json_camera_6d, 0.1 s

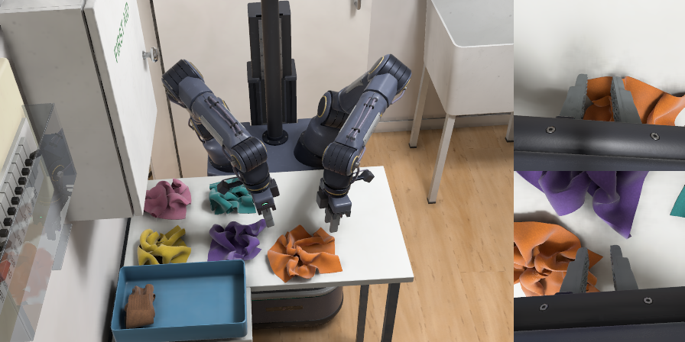R 30 124 1701, 22 73 65, -23 -61 76, 24. L 197 138 1714, -2 75 66, 26 64 -72, 26. Base. Camera 2169, -5 -75 -66
{"right": {"position": [0.030, 0.124, 1.701], "rotation": [-0.948, 0.315, -0.037, -0.231, -0.606, 0.761], "gripper": 0.024}, "left": {"position": [0.197, 0.138, 1.714], "rotation": [0.965, -0.157, 0.208, 0.260, 0.643, -0.720], "gripper": 0.026}, "base": [0.000, 0.000, 0.000]}

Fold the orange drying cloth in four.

{"right": {"position": [0.027, 0.124, 1.701], "rotation": [-0.947, 0.320, -0.033, -0.231, -0.606, 0.761], "gripper": 0.024}, "left": {"position": [0.185, 0.143, 1.716], "rotation": [0.936, -0.245, 0.254, 0.352, 0.612, -0.708], "gripper": 0.026}, "base": [0.000, 0.000, 0.000]}
